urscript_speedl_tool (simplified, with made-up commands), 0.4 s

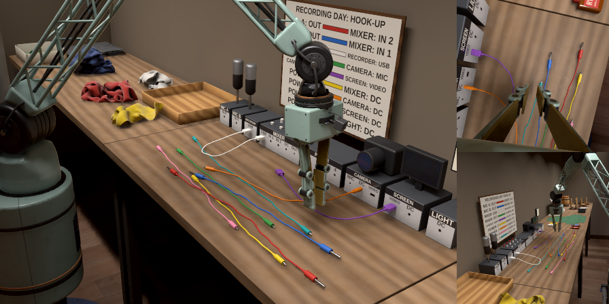R 221 597 1100, 7 99 -8, -79 1 -61, 23. Base. Camera 686, 0 40 92, 100 -1 0

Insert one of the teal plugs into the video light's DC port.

speedl(in_tool([0.006, 0.051, 0.004, -0.04, -0.01, 0.37]), a=5)
rq_move(222)
set_base([0.000, 0.000, 0.000])
